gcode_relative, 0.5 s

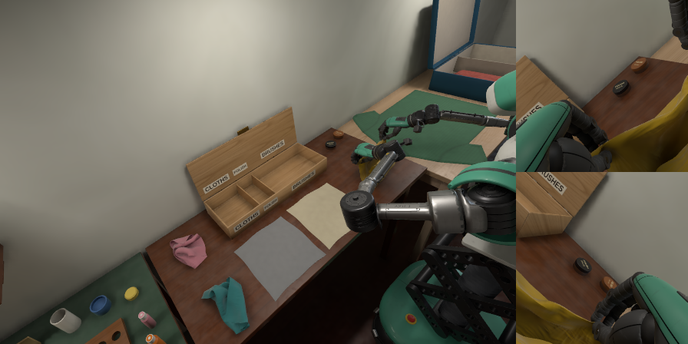R 545 -200 905, 29 8 -95, 92 26 31, 0, tips 16 46 122, 22 57 126, 4 56 124, -13 51 122, -28 53 110. L 523 3 902, 28 -6 -96, -94 18 -29, 0, tips 15 -45 122, 20 -58 125, 4 -55 124, -12 -52 122, -27 -54 109. Base. Camera 17 835 1692, 66 -39 -65, -61 -78 -15

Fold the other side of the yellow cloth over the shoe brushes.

T1 G91 G1 X-38.1 Y-2.5 Z3.4 A2.1 B-7.3 C0.9 S0.0
T2 G91 G1 X-38.0 Y-1.7 Z4.4 A-1.4 B-7.5 C1.0 S0.0
